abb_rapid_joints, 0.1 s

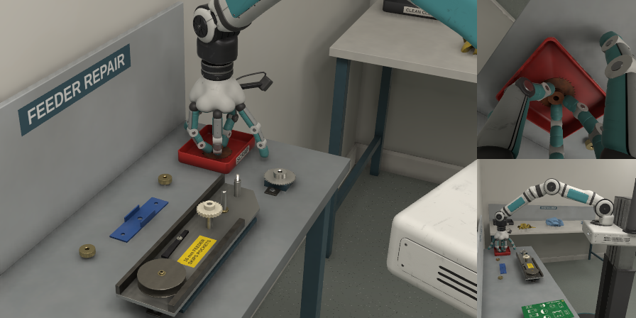R joints 7 66 62 0 52 -107, 739 -81 21, 0 0 -100, -18 98 0, 19, tips 0 -18 146, 89 -29 145, 10 14 146, -11 14 146, -95 -31 143. Torso joints 816. Base. Camera -178 808 725, 60 -62 -50, -71 -70 2
MoveAbsJ [6.8,66.1,61.6,-0.3,52.2,-107.1], vmax, fine, tool0;
g_MoveTo 19.0;
Set_thumb [0.0,-17.6,146.3];
Set_index [89.3,-29.3,144.8];
Set_middle [10.0,13.9,146.3];
Set_ring [-10.5,14.4,146.3];
Set_little [-95.1,-31.0,143.1];
Set_torso [815.9];
Set_base [0.0,0.0,0.0];

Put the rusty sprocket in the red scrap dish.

MoveAbsJ [7.0,66.2,61.5,0.3,52.4,-107.1], vmax, fine, tool0;
g_MoveTo 4.1;
Set_thumb [0.0,-13.6,144.3];
Set_index [90.2,-29.8,144.8];
Set_middle [7.0,10.9,144.3];
Set_ring [-7.5,11.4,144.3];
Set_little [-97.1,-32.0,142.1];
